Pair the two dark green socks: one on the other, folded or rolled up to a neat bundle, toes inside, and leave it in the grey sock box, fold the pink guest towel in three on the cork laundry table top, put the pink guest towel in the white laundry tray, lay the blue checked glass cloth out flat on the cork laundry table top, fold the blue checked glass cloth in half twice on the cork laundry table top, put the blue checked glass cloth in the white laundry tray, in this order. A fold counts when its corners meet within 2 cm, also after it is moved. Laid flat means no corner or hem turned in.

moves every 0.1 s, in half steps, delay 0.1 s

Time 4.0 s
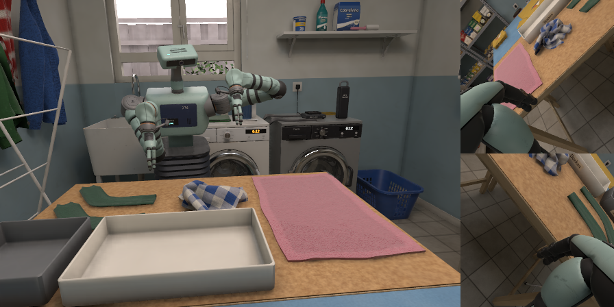C515 R426576518497599516519516403081t513490603i518589604m503590605e412584581 L509543551500600500485500599081t513510603i518411604m503410605e564514619

R592452471484420504500e447462425
R601452474486402507500e432440406
R588462479492396507500e420420402
R556470478501404504500e411400407
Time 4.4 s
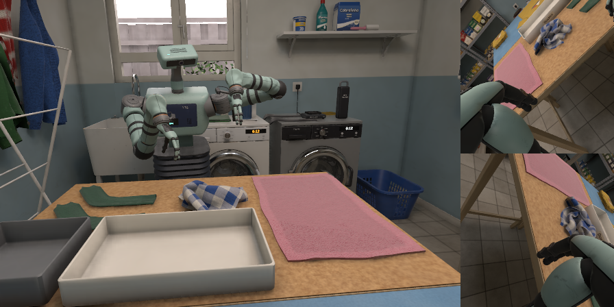C515 R446567511486599499573510432081t513490603i518589604m503590605e403575566 L509543551500600500485500599081t513510603i518411604m503410605e564514619

R514470469509422497500e410386422
R477460455510446488500e413384442
R456448444510468479500e422392460
R449442442506486476500e436410476
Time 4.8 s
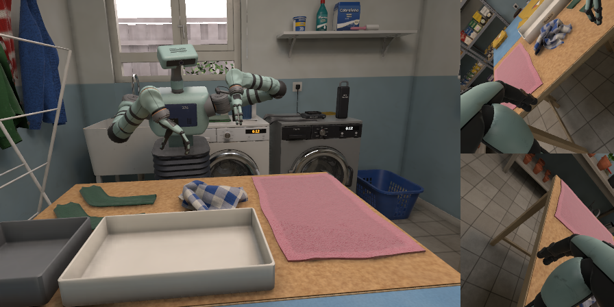C515 R448560503489599498597510478081t513490603i518589604m503590605e384552549 L508543551500600500485500599081t513510603i518411604m503410605e564513619

R455448452501496478500e455438489
R471466472499500485500e475466496
hold
R496496501
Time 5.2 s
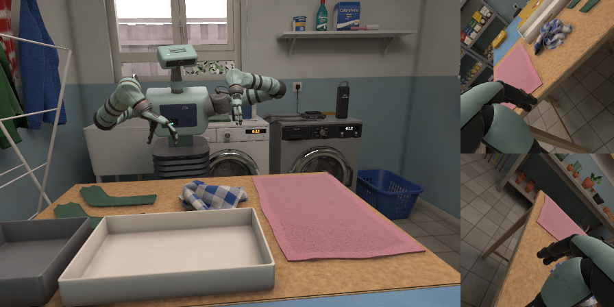C515 R441551494502600500598498482081t513490603i518589604m503590605e373537546 L508543551500600500485500599081t513510603i518411604m503410605e564514619

hold
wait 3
R497496503
R498496505
hold
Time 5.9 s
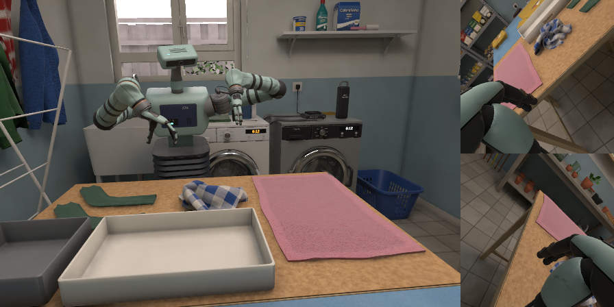C515 R441551494502600500598498481081t513490603i518589604m503590605e372537546 L508543551500600500485500599081t513510603i518411604m503410605e564514619

hold
Rt500501500i500499500m500499500 L497500491500508500500t500499500i500501500m500501500
Rt500506501i500494501m500493500 L492502479498516501500t500494501i500506501m500507500
Rt500511501i500489501m500488500 L490504467498524501500t500489501i500511501m500512500
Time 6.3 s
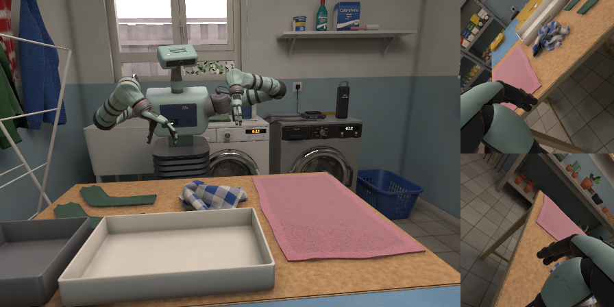C515 R441551495502600500598498481081t513490603i518588605m503589605e372537546 L508544549500600500489500599081t513510604i518412605m503411605e564514618

R498496501t500515501i500486501m500488500 L491506458498532501500t500485501i500514501m500512500
Rt500513500i500488500m500488500 L490508455498534501500t500487500i500512500m500512500
R497496503t500511500i500489500m500488500 L489508453497534499500t500489500i500511500m500512500
Rt500512500i500489500m500488500 L487508454497536499500t500488500i500511500m500512500
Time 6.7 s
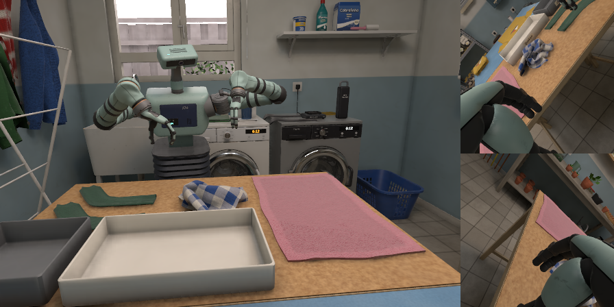C515 R441551494502600500598498481055t513506605i518572606m504574605e372537546 L506546540499600500513501599055t513494605i518428606m504426605e563520613

Rt500506500i500495500m500493500 L488506455498536501500t500494500i500505500m500507500
Rt500504500i500495500m500495500 L490506455498536501500t500496500i500505500m500505500
Rt500500499i500499500m500499500 L489508453498536501500t500500499i500501500m500501500
Rt500509499i500492499m500497499 L487508454498534501500t500491499i500508499m500503499
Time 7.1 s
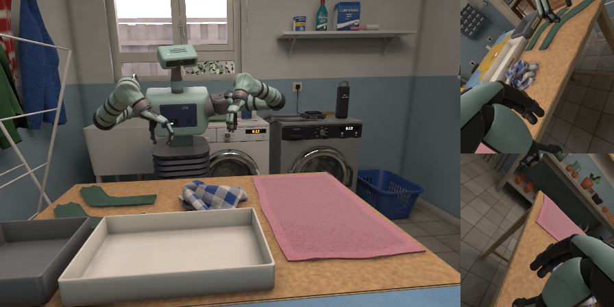C515 R441551494502600500598498481038t513514605i518564606m504564605e372537546 L504548529499600499540501592038t513486605i518436606m504436605e560527605

Rt500501500i500498500m500498500 L490506455497534499500t500499500i500502500m500502500
Rt500507499i500494499m500497499 L490506455497534499500t500493499i500506499m500503499
Rt500499500i500502500m500499500 L489506457497532499500t500501500i500498500m500501500
L490504467497526499500
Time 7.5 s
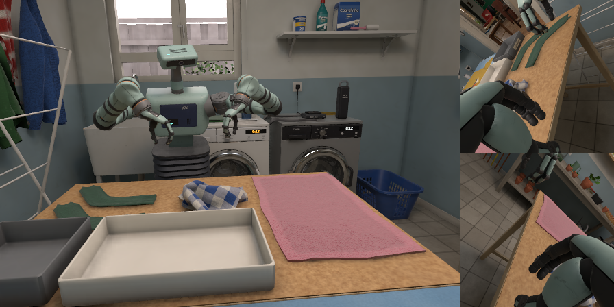C515 R441551494502600500598498481029t513519604i518559605m504562605e372537546 L502550518498600499562502578029t513481604i518441605m504438605e554533595

Rt500497501 L494502479498518501500t500503501
L497498491498510501500
hold
R499496503
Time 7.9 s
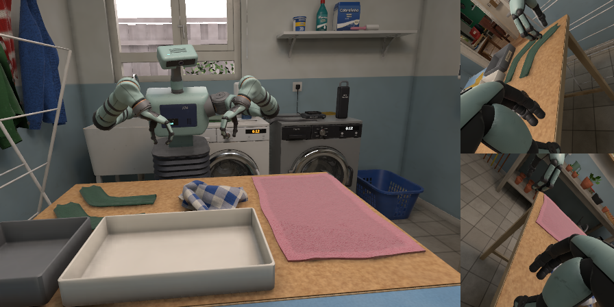C515 R441551494502600500598498481033t513516605i518562605m504562605e372537546 L501551513498600498571503570033t513484605i518438605m504438605e550535590

L499498503
hold
hold
L497496503
L498494505
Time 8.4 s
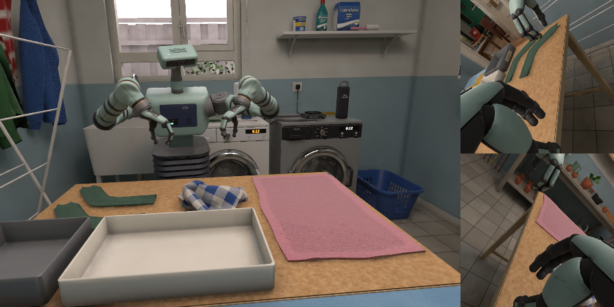C515 R441551494502600500598498481033t513516605i518562605m504562605e372537546 L501551513498600498571503570033t513484605i518438605m504438605e550535590

hold
hold
hold
B502502498
B507506492
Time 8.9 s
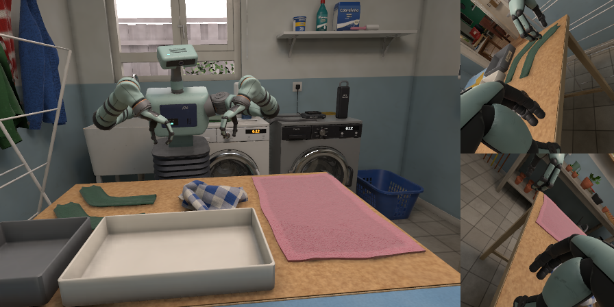C515 R441551494502600500598498481033t513516605i518562605m504562605e372537546 L501551514498600498571503570033t513484605i518438605m504438605e550535590

B513512483
B521518474
B528523466
B534527458
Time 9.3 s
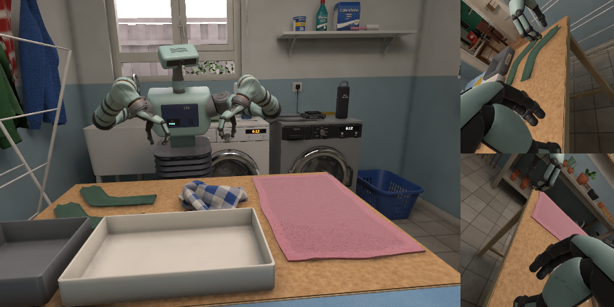C515 R438551490502600499597498477033t513516605i518562605m504562605e373537544 L499550506498600498575503567033t513484605i518438605m504438605e552535579

B540532451
B545536446
B548538441
B551540438
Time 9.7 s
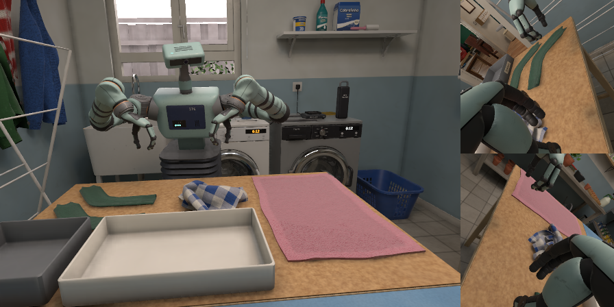C515 R429551475502600499593498463033t513516605i518562605m504562605e372537539 L492551482498600499583503555033t513484605i518438605m504438605e555535547

B552541436
B553542435
B553541436
B552540438
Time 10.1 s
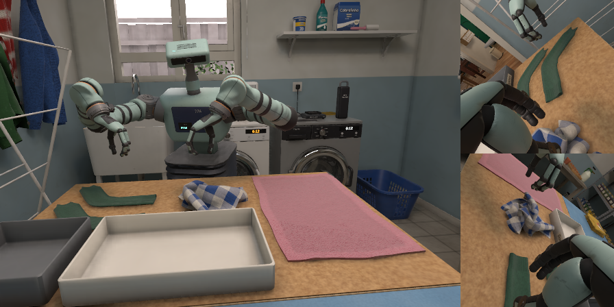C515 R414551457502600499584498445033t513516605i518562605m504562605e370537532 L477551452497600499593503538033t513484605i518438605m504438605e551535504

B549538441
B544535445
B539532451
B534528458
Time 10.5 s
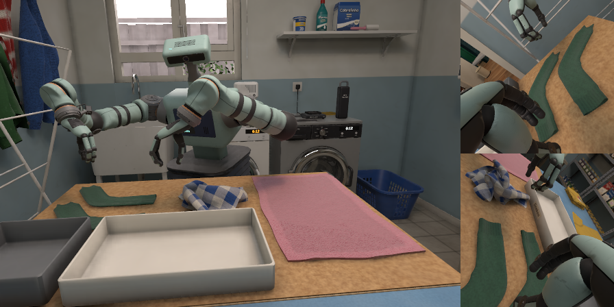C515 R397551444501600499572498431033t513516605i518562605m504562605e367537526 L457551427497600500598503520033t513484605i518438605m504438605e540535465

B529523465
B522518473
B514512482
B507506491
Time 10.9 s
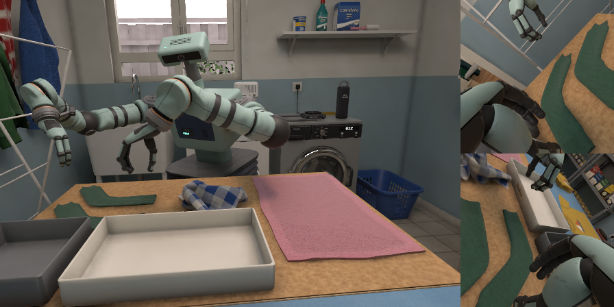C515 R385551438501600499564498423033t513516605i518562605m504562605e364537522 L443551414497600500600503509033t513484605i518438605m504438605e530535442

hold
hold
hold
hold
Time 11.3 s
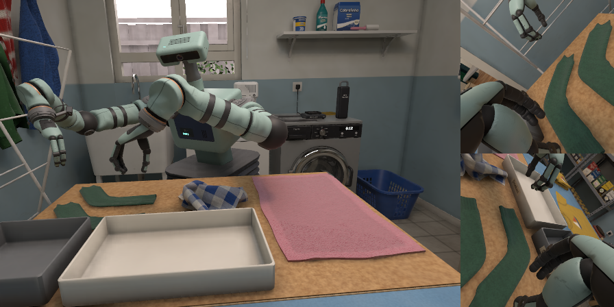C515 R383551438501600498563498422033t513516605i518562605m504562605e364537522 L441551414497600500600503507033t513484605i518438605m504438605e528535439

hold
hold
hold
R501500504m500501500 L501498504t500498500
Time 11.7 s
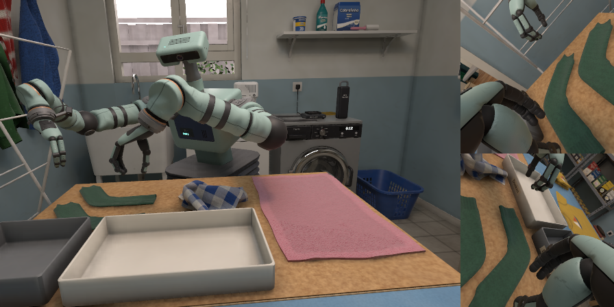C515 R383551437501600499563498422033t513516605i518562605m504562605e364537521 L441551413497600500600503507033t513484605i518438605m504438605e528535439

R501518504t500497500i500503500m500503500 L501518502t500496499i500501500
R501538502 L501538502t500491499i500504500m500502500
R502556499 L502556499t500498500i500501500m500500501
R504566499 L504566499t500502500m500501500
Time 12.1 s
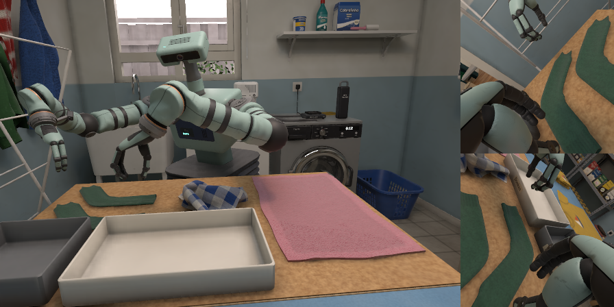C515 R383556437501600499563498422037t513514605i518564605m504564605e364540522 L441556413497600500600503507028t513480604i518439605m504438605e529538440

R503568501 L503570501
R503568501 L503568501500498500500
R503560501 L503560501
R501550502 L501552502
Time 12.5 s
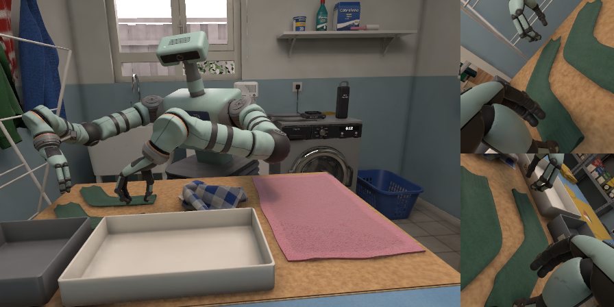C515 R384572436501600499563498422039t513513605i518565605m504565605e365549524 L442571412497600500600503508030t513482604i518439605m504439605e531546441

R501538504 L501536502
R501524504 L501522502
R501508504 L501508502
L501500504
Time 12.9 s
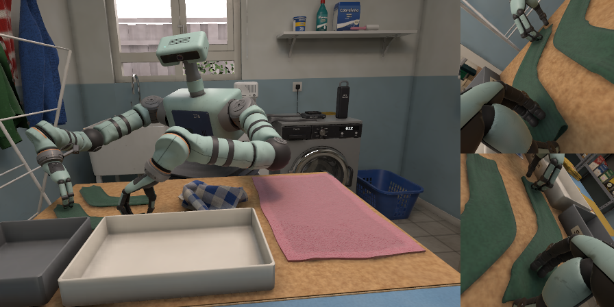C515 R384581436501600499563498422039t513513605i518565605m504565605e366554525 L442581412497600500600503508030t513482604i518439605m504439605e532551443

hold
R499496503500498500500
hold
hold
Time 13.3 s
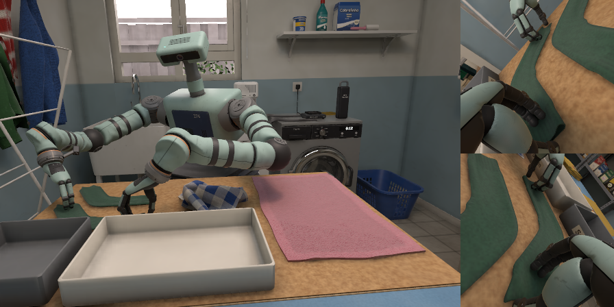C515 R384581436501600499563498423039t513513605i518565605m504565605e366554525 L442581412497600500600503508030t513482604i518439605m504439605e532551443

hold
hold
L499496503
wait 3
L501498502
R499500503 L501502502
R499502503 L499506503
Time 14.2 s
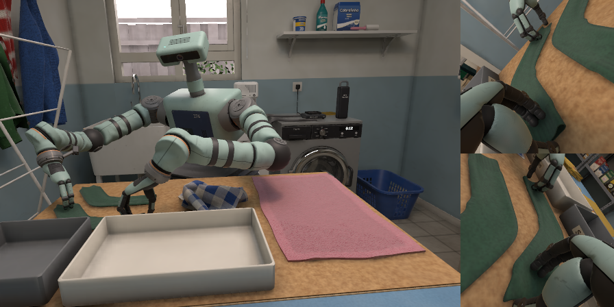C515 R384581436501600499563498423039t513513605i518565605m504565605e366554525 L442581412497600500600503508030t513482604i518439605m504439605e532551443

R501500504 L499508503
R501500504 L501510502
R501502502 L501512502m500500501
R500504500 Lt500500501
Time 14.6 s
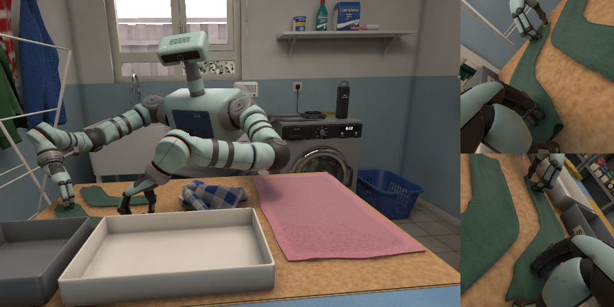C515 R384582437501600498563498423039t513513605i518565605m504565605e366555525 L442582412497600500600503508030t512482604i518439605m504440605e531552443

Rm500500501 L501510502
Lm500499501
Li500500501
Rt500501500
Lt501501500
Rm500501501
R500504500500500500500t500506500i500496500m500495500 L499510503t501495500i500507500m500505500
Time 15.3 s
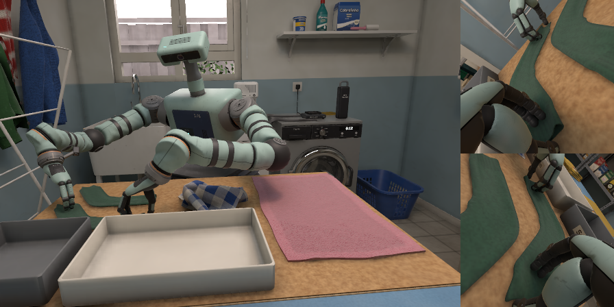C515 R384582437501600498563498423039t513513605i518565605m504565605e367555524 L442582412497600500600503508029t512482605i517440606m503440605e531552443

R500504500497500499500 L498508501
R500504500i500496500m500495500 L498508501i500507500m500505500
R502504499497500497500i500496500m500495500 L498508501500500500500t500494500i500502499m500506500
R503502497i500496500m500495500 Lt500494500m500505500
